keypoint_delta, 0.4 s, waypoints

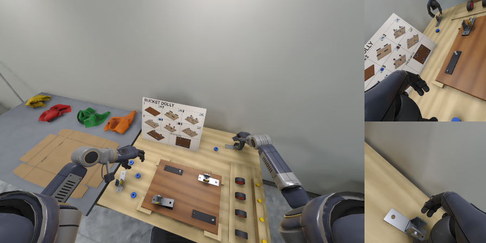R 373 700 418, 0 100 0, 17 0 98, 51, tips 15 13 125, 24 80 125, 6 80 125, -10 40 66, -21 39 59. L -238 606 250, 0 100 0, -77 0 -64, 51, tips 15 -14 124, 24 -80 126, 7 -80 125, -10 -40 66, -21 -39 59. Base. Head 0 49. Camera 758, 0 75 66, 100 0 0

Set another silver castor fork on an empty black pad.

R499517500502500501501500501t500500499i500500500m501500500r500500500l500500500 L499500500498500497505500503t499500500i500500500m500500500r500500499l500500500 B500500500 E500500
